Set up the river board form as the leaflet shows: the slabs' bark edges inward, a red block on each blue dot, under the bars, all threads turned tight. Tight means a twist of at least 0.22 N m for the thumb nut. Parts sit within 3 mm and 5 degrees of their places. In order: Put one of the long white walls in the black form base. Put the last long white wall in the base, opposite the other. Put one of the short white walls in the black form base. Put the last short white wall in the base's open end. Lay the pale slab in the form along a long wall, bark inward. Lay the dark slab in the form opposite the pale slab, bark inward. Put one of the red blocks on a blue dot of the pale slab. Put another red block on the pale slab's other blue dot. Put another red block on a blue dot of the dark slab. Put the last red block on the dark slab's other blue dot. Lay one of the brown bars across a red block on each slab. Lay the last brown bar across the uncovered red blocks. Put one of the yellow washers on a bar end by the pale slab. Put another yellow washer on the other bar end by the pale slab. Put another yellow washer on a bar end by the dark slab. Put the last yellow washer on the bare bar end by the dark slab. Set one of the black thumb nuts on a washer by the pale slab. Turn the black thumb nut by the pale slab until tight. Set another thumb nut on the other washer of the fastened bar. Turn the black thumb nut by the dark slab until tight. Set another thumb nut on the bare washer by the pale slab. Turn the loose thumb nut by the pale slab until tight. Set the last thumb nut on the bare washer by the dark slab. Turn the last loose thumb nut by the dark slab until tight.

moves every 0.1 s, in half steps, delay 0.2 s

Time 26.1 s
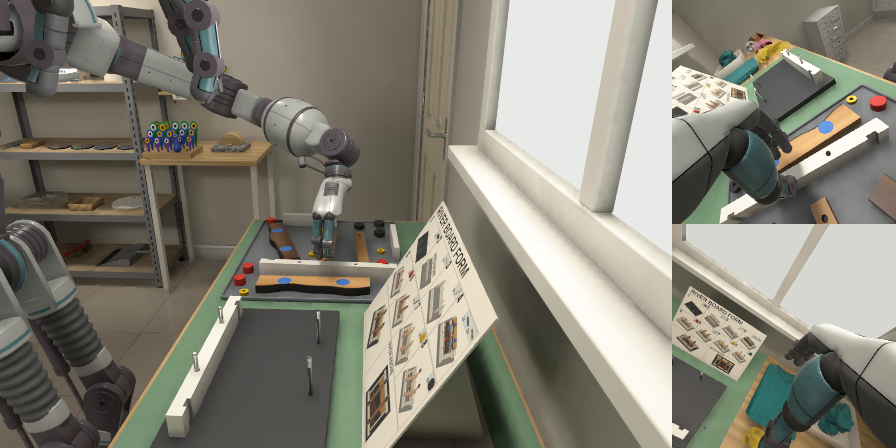C521 R457506355500600500600500495119t521486652i530630654m506630655e333484303 L494618515500600499511501599036t522470653i534414655m509414655e418536611

L502502500
L502502502
L500502502
hold
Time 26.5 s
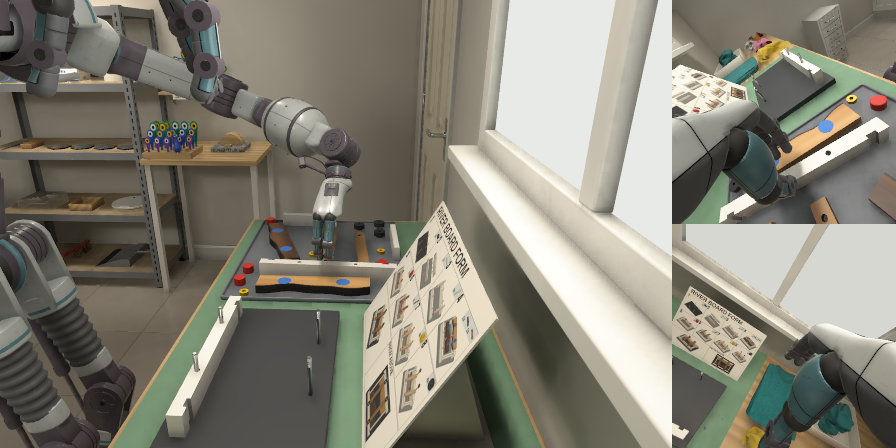C521 R457507355500600500600500495119t521486652i530630654m506630655e333484303 L494618515500600499511501599036t522470653i534414655m509414655e418536610

hold
hold
L500518498502500500500
L500534498504498498500e505506492
L500540498e503508492
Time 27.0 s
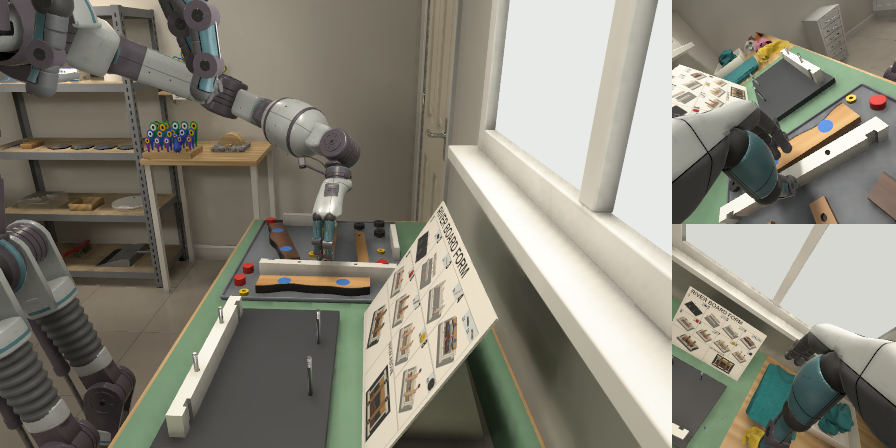C521 R457506355500600500600500495119t521486652i530630654m506630655e333484303 L494618516500600499511501599036t522470653i534414655m509414655e418537610

L502530500e500510494
L500526500e500512494
L500522502e500510496
L500510500e500504498
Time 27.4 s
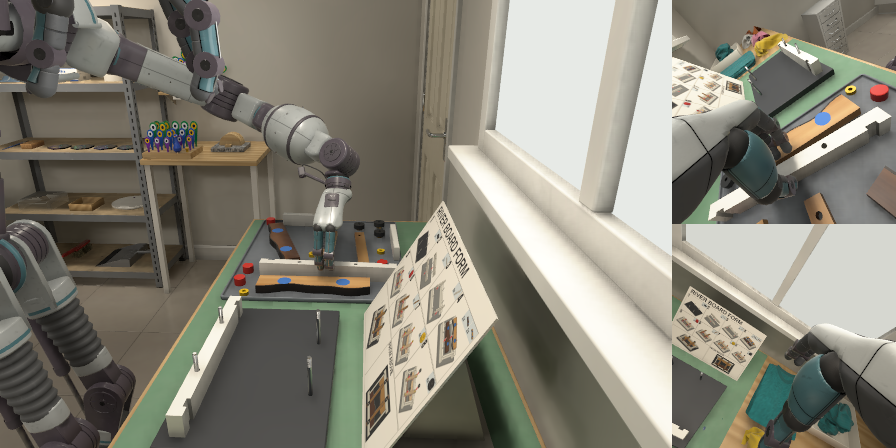C521 R457507355500600500600500495119t521486652i530630654m506630655e333484303 L494626515500600501510499599036t522470653i534414655m509414655e418539608

hold
hold
Lt500499500i500502500m500503500
Lt500495500i500505500m500506500
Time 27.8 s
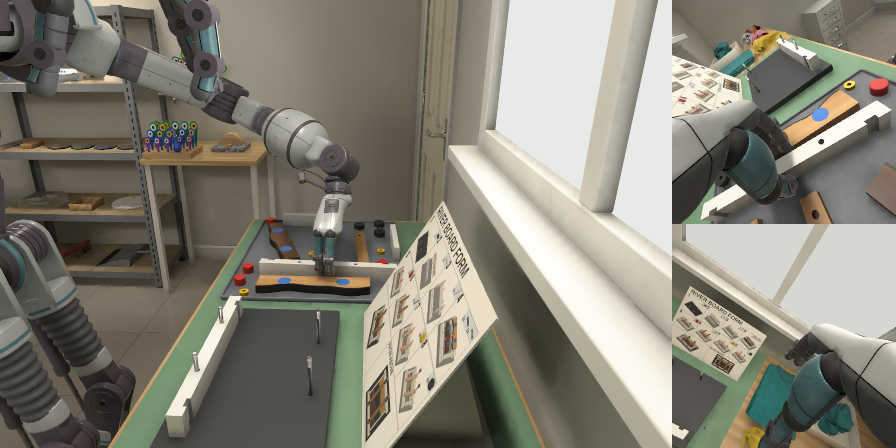C521 R457506355500600500600500495119t521486652i530630654m506630655e333484303 L494628515500600501510499599036t522470653i534414655m509414655e418540608

Li500505500
Li500506500m500506500
Lt500497500i500506500m500506500
Lt500497500i500506500m500506500
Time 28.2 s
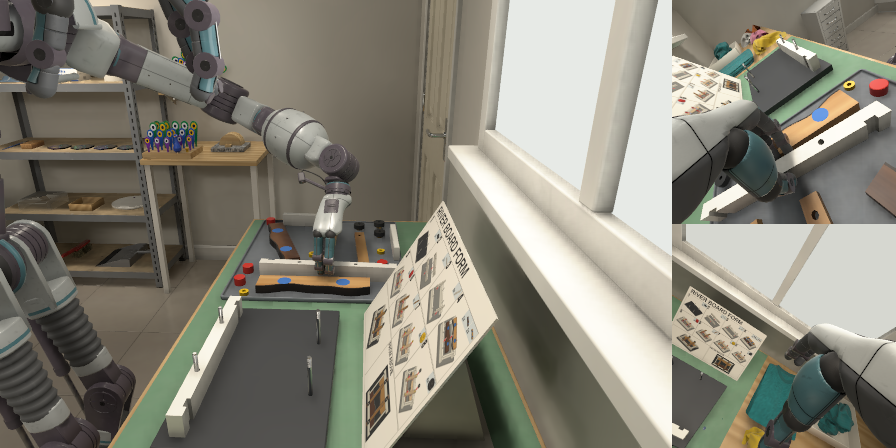C521 R457506355500600500600500495119t521486652i530630654m506630655e333484303 L494628515500600501510499599024t522465653i534420655m509421655e418540608

Lt500496500i499506500m500501499
Lt500495499i499503499m499504498
Lt501484495i498507497m499509496
Lt502474491i498512495m499513494
Lt503473490i498514495m499514494
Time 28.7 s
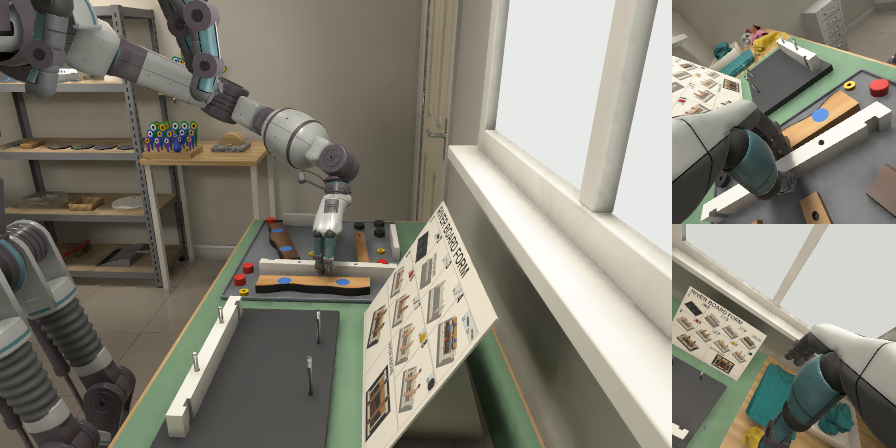C521 R457507355500600500600500495119t521486652i530630654m506630655e333484303 L494628515500600501510499599020t522463653i534423655m509423655e418540608

Lt503473491i498515495m499515494
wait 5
L500498500
hold
hold
L500480496500498500500
L501464490500496500500
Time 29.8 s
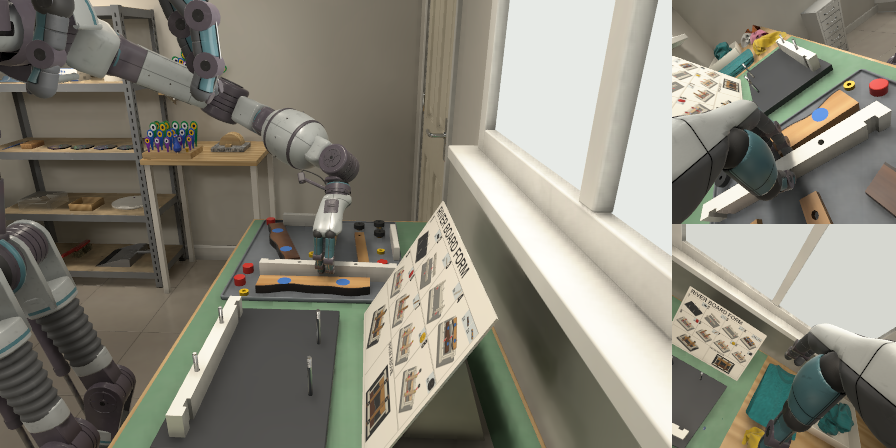C521 R457506355500600500600500495119t521486652i530630654m506630655e333484303 L494628515500600501510499599018t522462653i534424654m509424655e418540608

L500450472500486500500
L499446452500476500500
L501450434498468500500
L499458424498464500500e515484493
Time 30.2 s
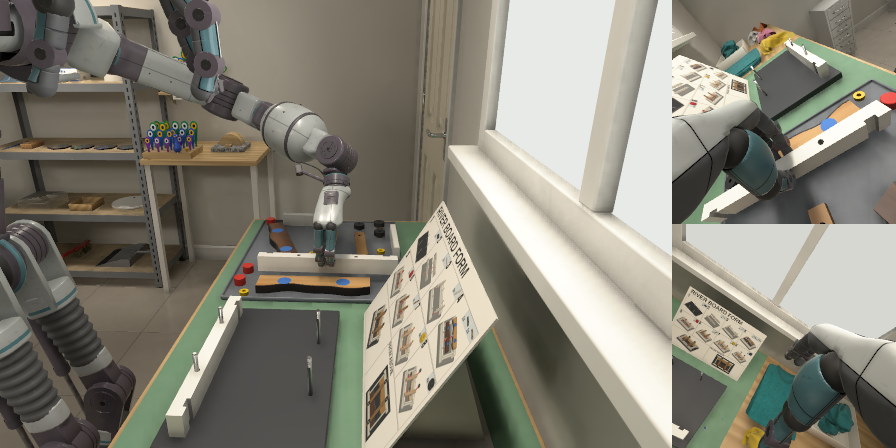C521 R457506355500600500600500495119t521486652i530630654m506630655e333484303 L494618508500600501497499600018t522463653i534424654m509424655e419537610

L498466420498462500500
L500464420500460500500
L498470422500460500500
L500470422498462498500
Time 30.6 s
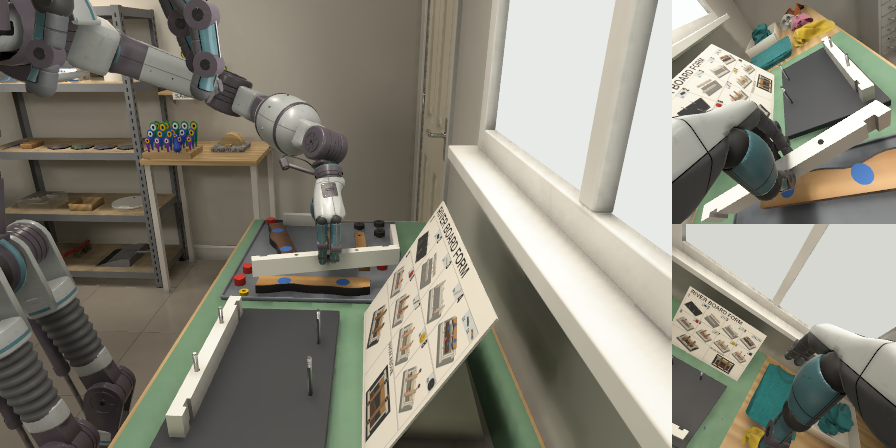C521 R457507355499600500600501495119t521486652i530630654m506630655e333484303 L494611492499600501469499595018t522462653i534424654m509424655e423534607

L500470422498462498500
L500472420498460498500
L500472420500460498500
L500474422500462500500e528526444
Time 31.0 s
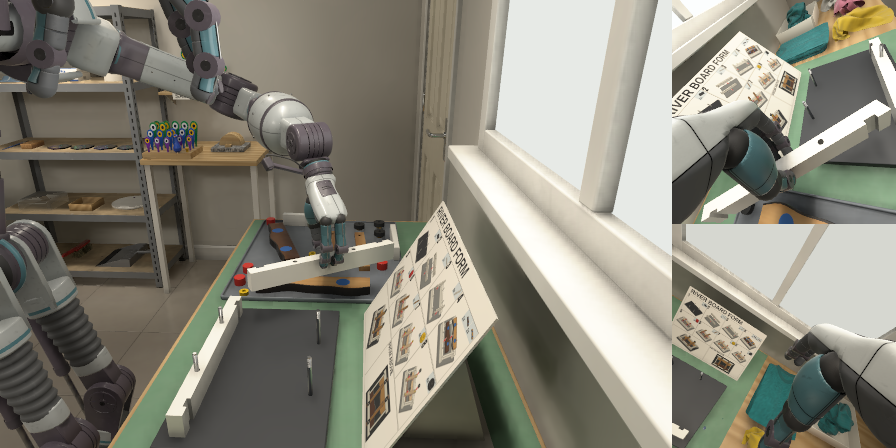C521 R457506355499600500600501495119t521486652i530630654m506630655e333484303 L494605475500600500444500583018t522462653i534424654m509424655e428538599

L500476422500462498500e531528436
L500478420500462498500e529532428
L498482420500460498500e528536420
L500482422500460498500e528532414
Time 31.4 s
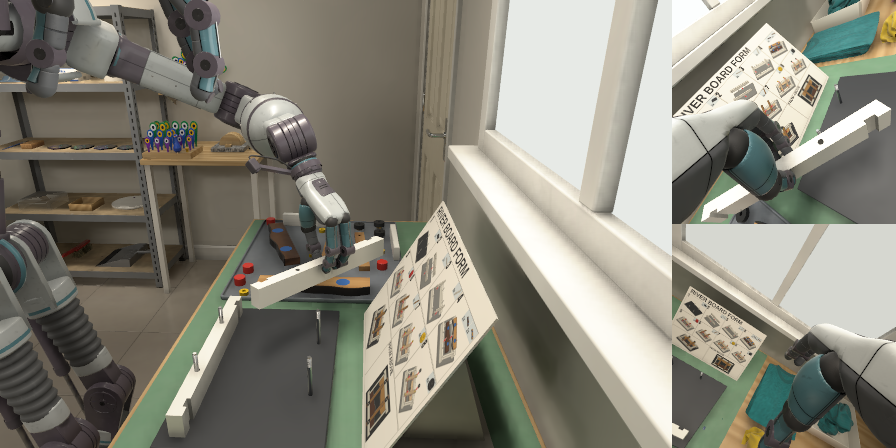C521 R457507355499600500600501495119t521486652i530630654m506630655e333484303 L494601460499600500425500566018t522463653i534424654m509424655e434544586

L498490422500462500500e527534408
L498498420502462500500e523534401
L500500420502460498500e522532395
L500502422502460498500e518526393
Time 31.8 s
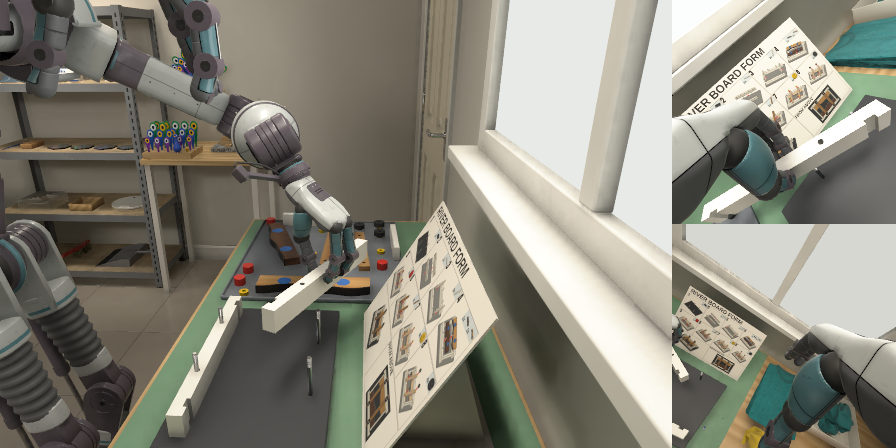C521 R457506355499600500600501495119t521486652i530630654m506630655e333484303 L494598441499600499408500539018t522463653i534424654m509424655e439551567

L497506426502464498500e512524395
L497506432502468498500t502472490m499514494e507520400
L498506446502474500500e504514420
L499508464502482500500e502510444
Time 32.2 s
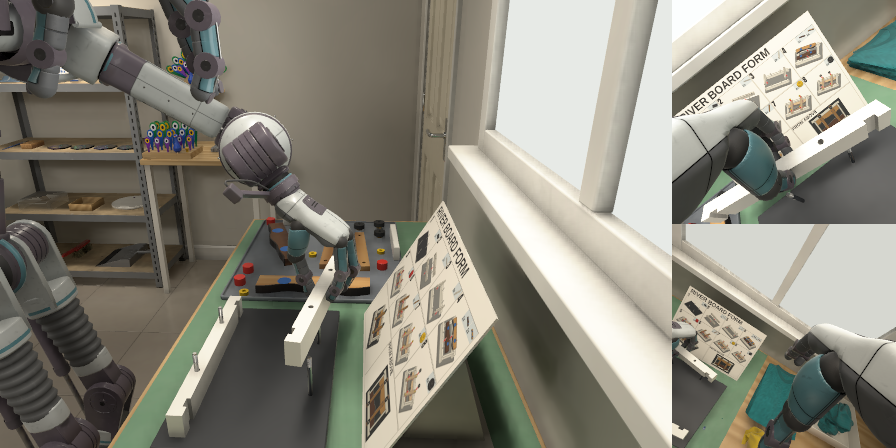C521 R457506355499600500600501495119t521486652i530630654m506630655e333484303 L494599426500600499401500514018t522462653i534424654m509424655e442556546

L499502480502490498500e502504468
L499502492e501502484
L498500498500498500500e500500494
L500498500
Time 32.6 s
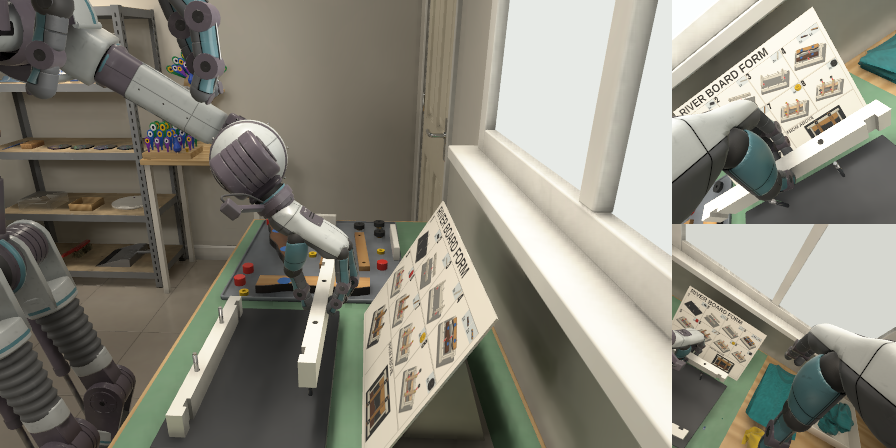C521 R457507355499600500600501495119t521486652i530630654m506630655e333484303 L494600422501600500400501508018t521462653i534424654m509424655e442557537

L500498500500500500500
hold
L498500500
L494504502
L488510501502500498500
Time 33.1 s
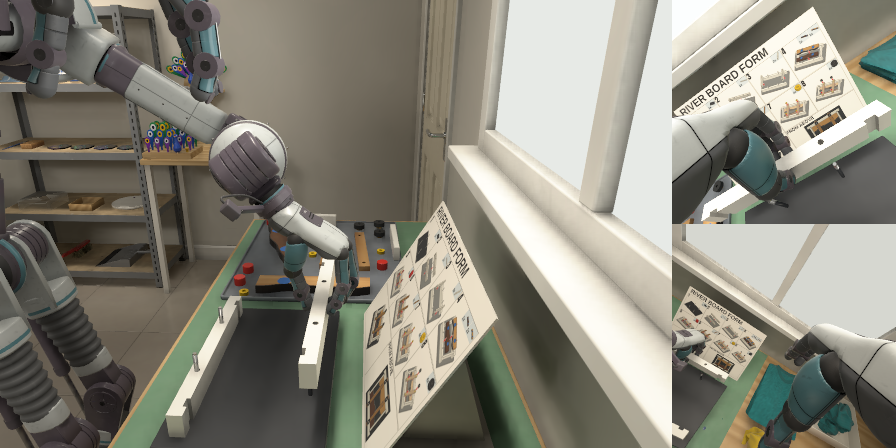C521 R457507355500600500600500495119t521486652i530630654m506630655e333484303 L494600422500600500400500507018t521462653i534424654m509424655e442557537

L484514501
L484514501502500500500
L490510501502500500500
L496508500
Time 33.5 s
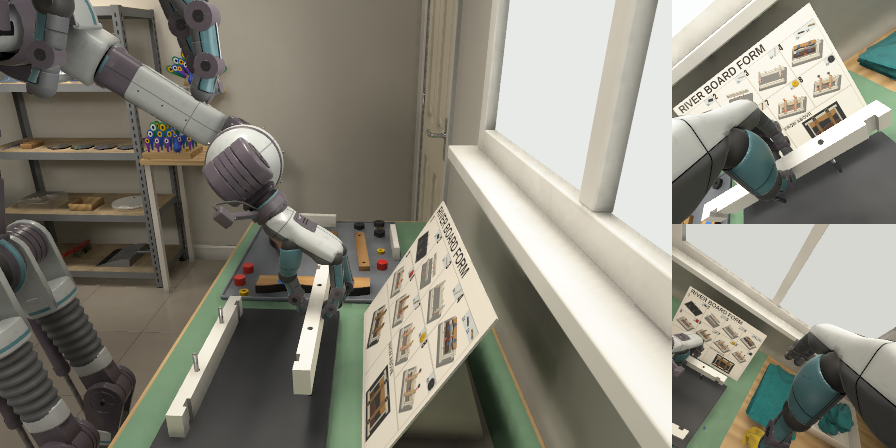C521 R457507355500600500600500495119t521486652i530630654m506630655e333484303 L491603422501600501400501507018t521462653i534424654m509424655e441559537

L500506500
L500506500
L502506502
L502508502
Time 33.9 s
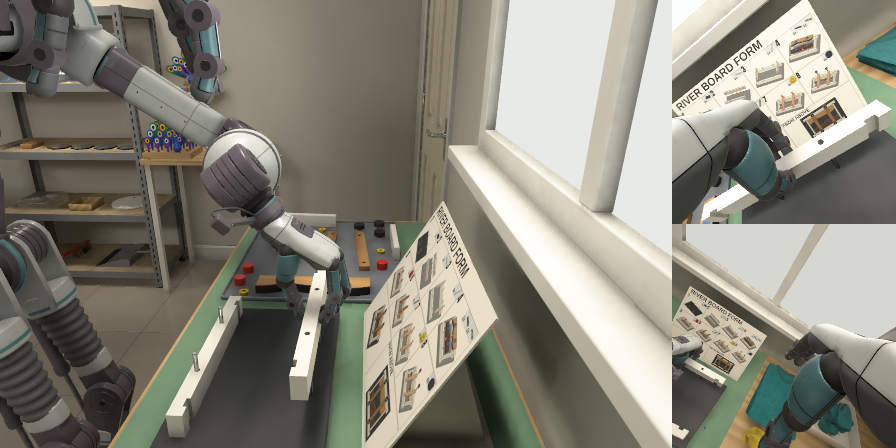C521 R457506355500600500600500495119t521486652i530630654m506630655e333484303 L491605422501600502400501507018t521462653i534424654m509424655e441560537

L502508502
L500506500
hold
hold
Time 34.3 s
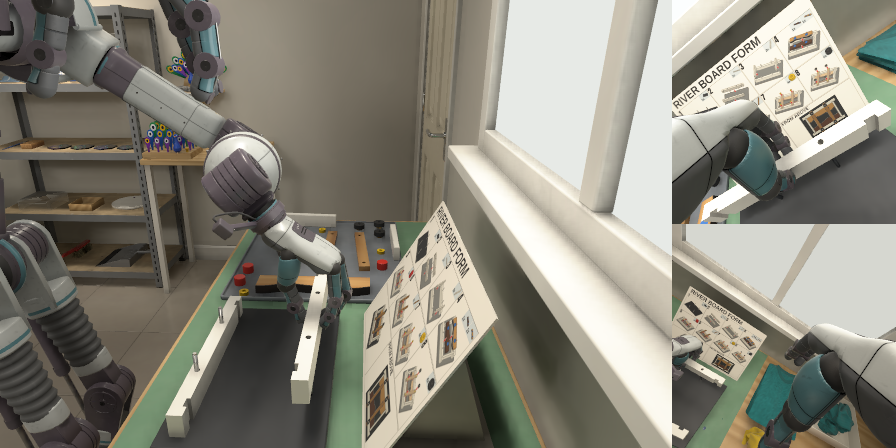C521 R457507355500600500600500495119t521486652i530630654m506630655e333484303 L491607423501600502400501507018t521462653i534424654m509424655e440560537

hold
L498514500
L498530500
L498538500e492510497
L500534500e494506498
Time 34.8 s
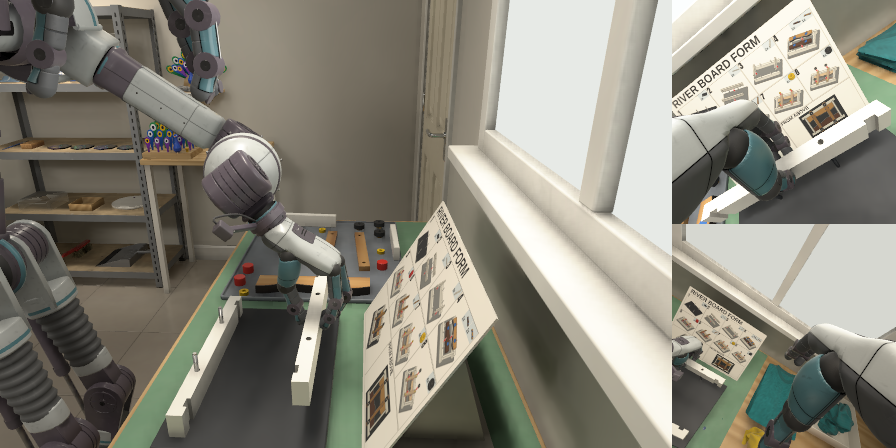C521 R457507355500600500600501495119t521486652i530630654m506630655e333484303 L491610423501600502400501507018t521462653i534424654m509424655e439562537

L502534500500500500500e494508498
L500538500e492514497
L498536500e490514497
L500532500e490510497
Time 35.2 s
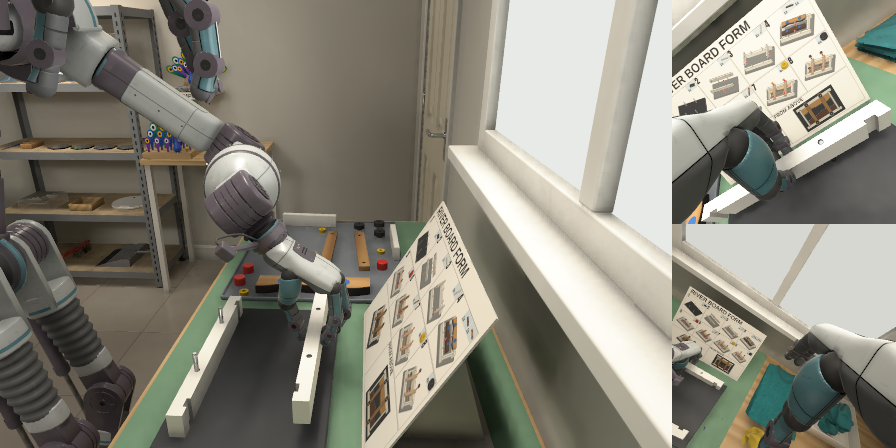C521 R457507355499600500600501495119t521486652i530630654m506630655e333484303 L491618423501600502400501507018t521462653i534424654m509424655e437564537

L500522500e494506498
L498514500
hold
hold
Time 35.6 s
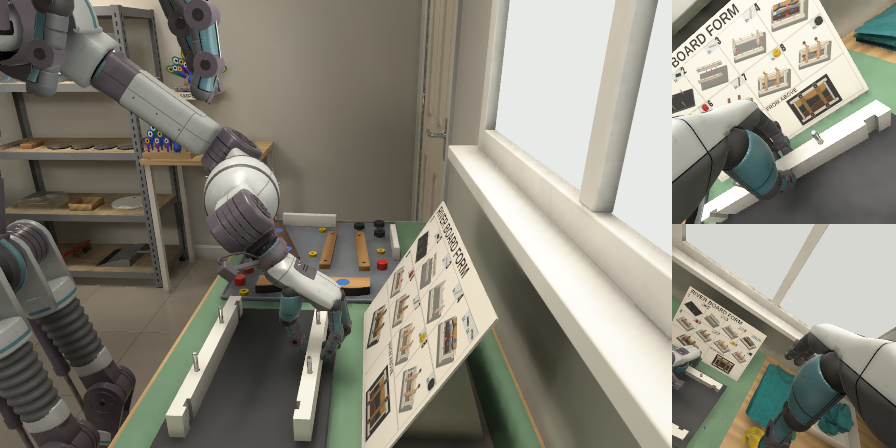C521 R457507355500600500600501495119t521486652i530630654m506630655e333484303 L491623422501600502400501507018t521462653i534424654m509424655e436566536

hold
L500502500t501479494i498511497m499511496
Lt500493498i499504499m500504499
Lt500501500i500499500m500499500
hold
Li500499500
Lt500501500m500499500
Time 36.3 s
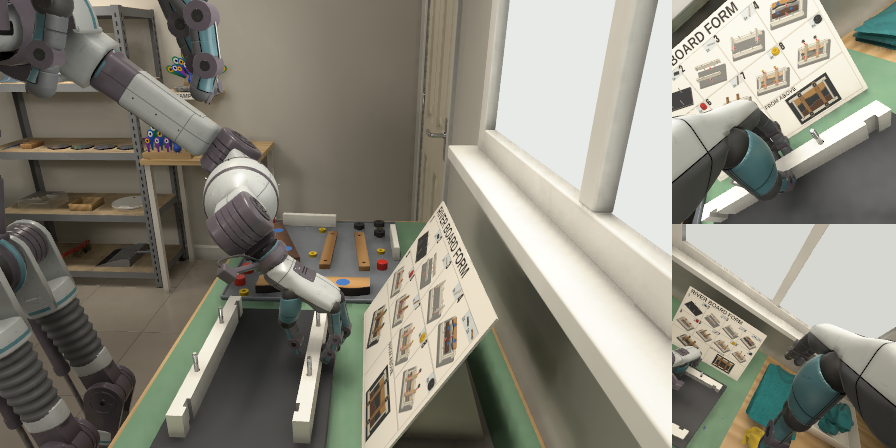C521 R457507355500600500600500495119t521486652i530630654m506630655e333484303 L491624422501600502400501507021t521464653i534423655m509423655e436566536

Lt500503500i500497500m500497500
Lt500506500i500493500m500492500
Lt500504500m500494499
Lt500501500i500497500
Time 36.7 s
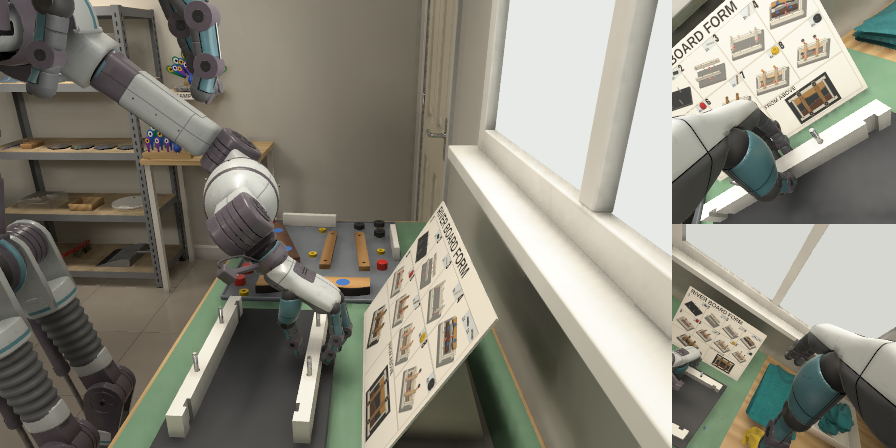C521 R457507355500600500600500495119t521486652i530630654m506630655e333484303 L491624423501600502400501507031t521469653i534417655m509417655e436566536

hold
Lm500501500
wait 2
L500478500
L500458504t500501500i500499500m500499500
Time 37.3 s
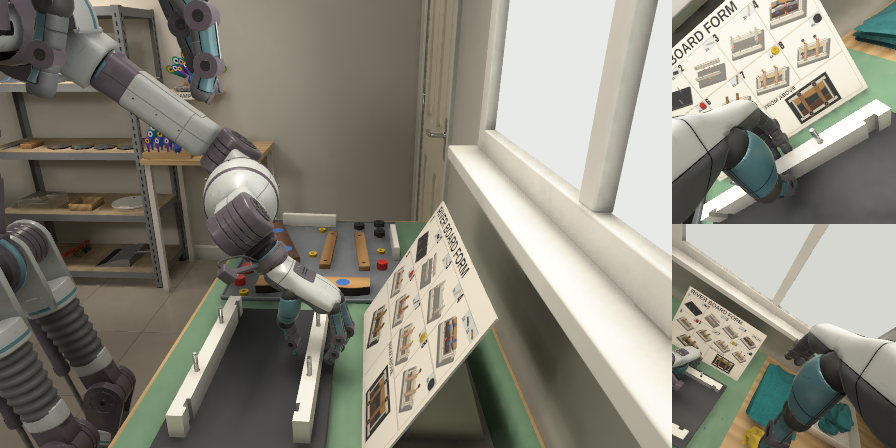C521 R457507355500600500600500495119t521486652i530630654m506630655e333484303 L491624423501600502400501507032t521469653i534416655m509416654e436566537

L500444524500506500500
L496444550500512500500e514472563
L495446576500518500500e509466595
L495452594500524502500e500464614
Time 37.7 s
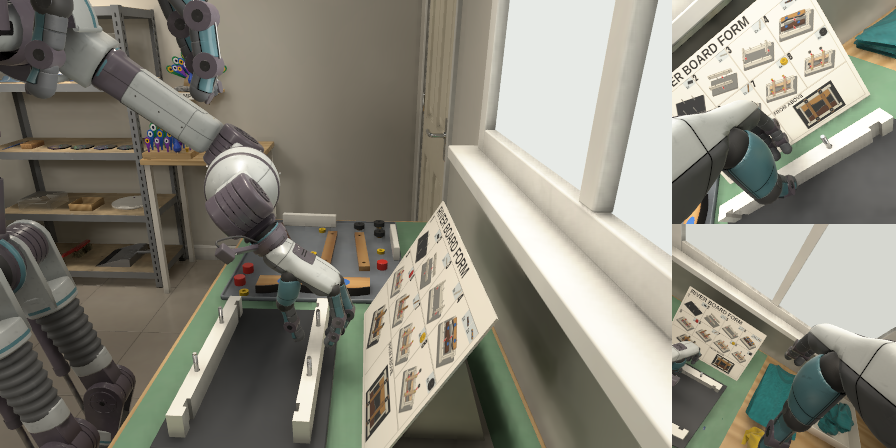C521 R457507355500600501600500495119t521486652i530630654m506630655e333484303 L490614427502600502401501511034t521469653i534415655m509415654e438562543

L492468606500528502500e487466625
L492482610500528502500e477466629
L492492610500528502500e469464628
L494498610500528502500e461462624
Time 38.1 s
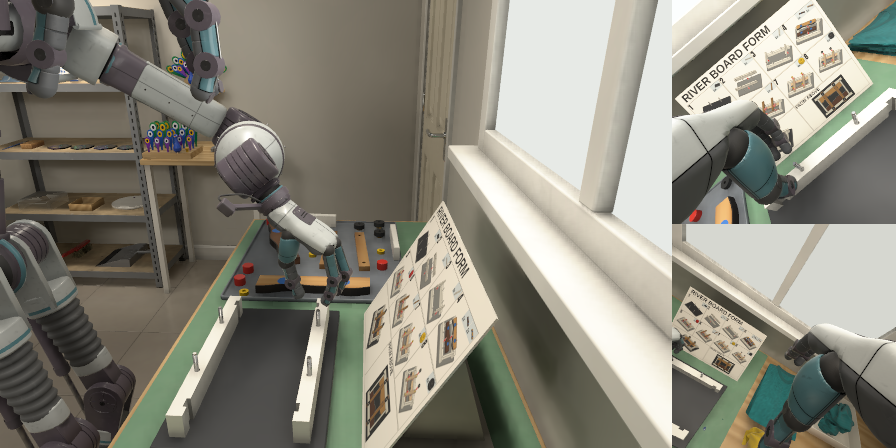C521 R457507355500600501600500495119t521486652i530630654m506630655e333484303 L489606451502600502405501532034t521470653i534415655m509415654e436555569

L494502612500528502500e455458621
L492504612500528502500e450452617
L492504612498528502500e446448610
L492504612498530502500
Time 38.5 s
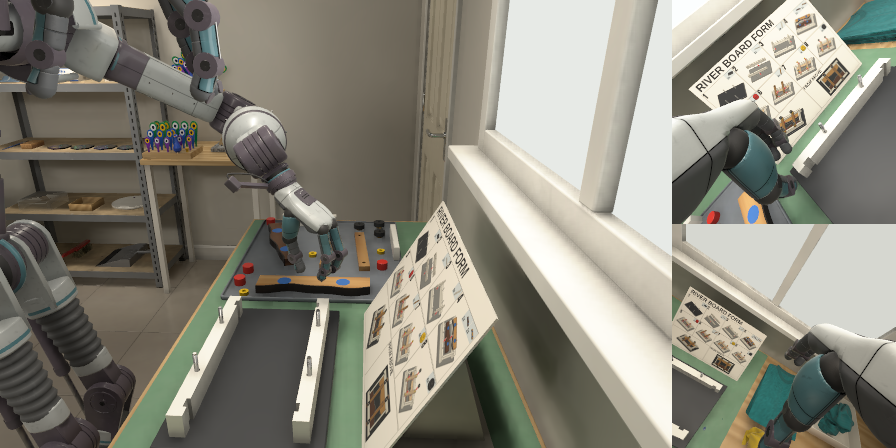C521 R457506355500600501600500495119t521486652i530630654m506630655e333484303 L487606475502600502414501551034t521470653i534415655m509415654e427546594

L492506612500530504500
L494506612500528502500
L494506612500528502500
L492508612500528502500e445436570
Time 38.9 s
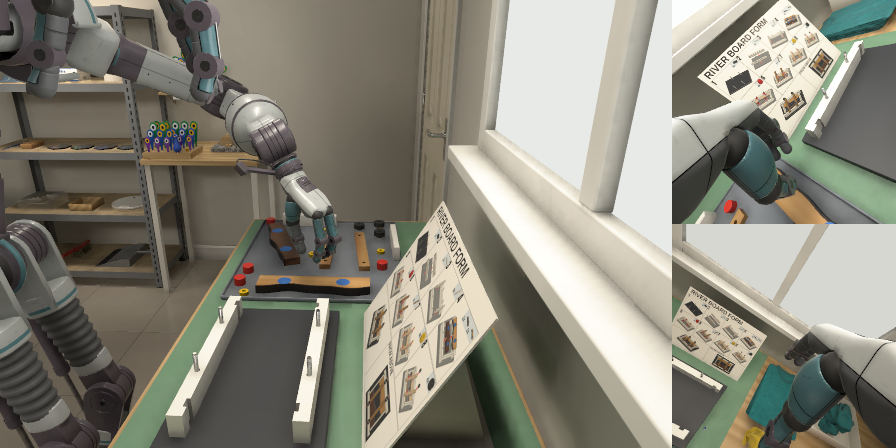C521 R457506355500600501600500495119t521486652i530630654m506630655e333484303 L485607498502600501426500568034t521470653i534415655m509415654e415535614

L494506612498528502500e449436563
L494506612498528502500
L492510612500528504500
L494508612500528502500
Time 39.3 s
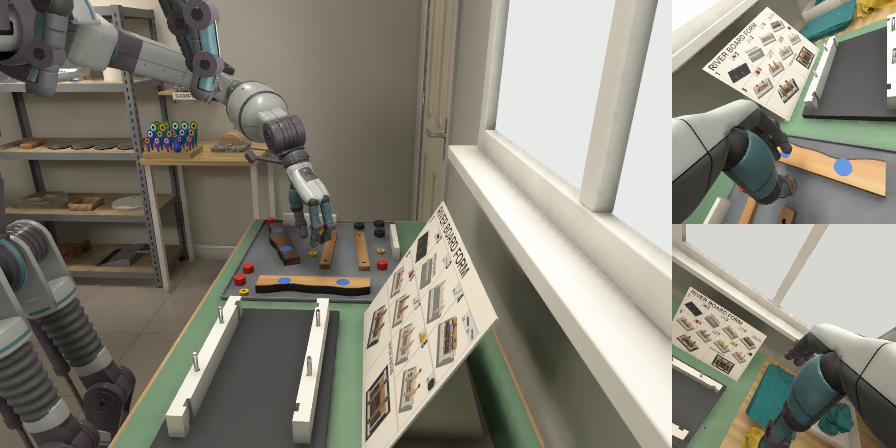C521 R457507355499600501600501495119t521486652i530630654m506630655e333484303 L483609518502600501440500580034t521470653i534415655m509415654e403523627

L494510612500530502500
L494512612500528502500
L494510610500528502500
L492512612500528502500
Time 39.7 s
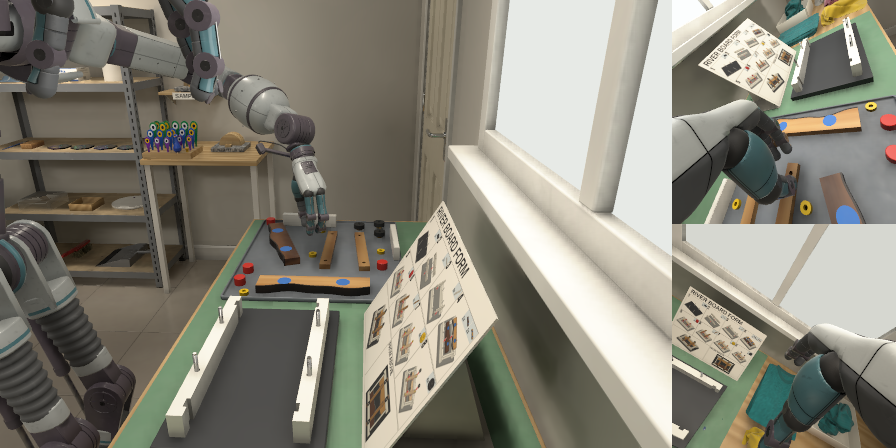C521 R457506355500600500600500495119t521486652i530630654m506630655e333484303 L482610545501600500460500592034t521470653i534415655m509415654e393516635

L494512612500528502500e473488514
L492514612500528502500e481490509
L494514612500528502500e485496507
L492516610502528502500e492500503
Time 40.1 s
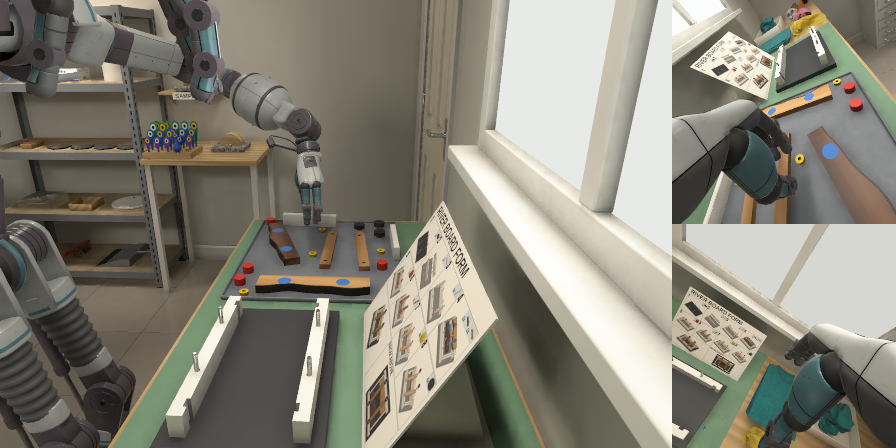C521 R457506355500600500600500495119t521486652i530630654m506630655e333484303 L480613568501600500480501598034t521470653i534415655m509415654e386514638

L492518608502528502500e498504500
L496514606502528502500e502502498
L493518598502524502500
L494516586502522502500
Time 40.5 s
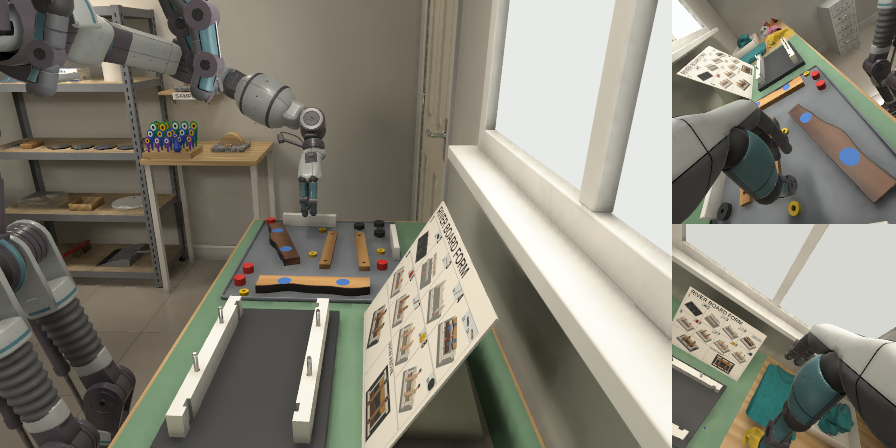C521 R457507355500600500600500495119t521486652i530630654m506630655e333484303 L479616590500600499500501600034t521470653i534415655m509415654e385514639

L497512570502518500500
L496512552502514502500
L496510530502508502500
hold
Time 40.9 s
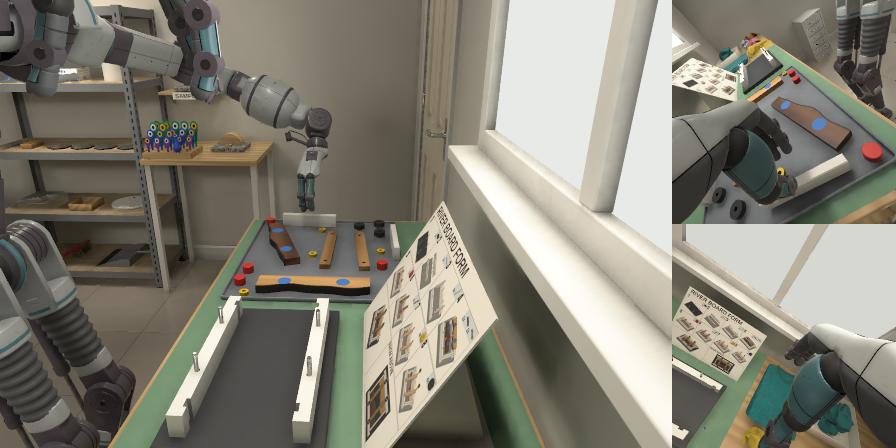C521 R457506355500600500600500495119t521486652i530630654m506630655e333484303 L477618603500600499511501599034t521470653i534415655m509415654e386516638

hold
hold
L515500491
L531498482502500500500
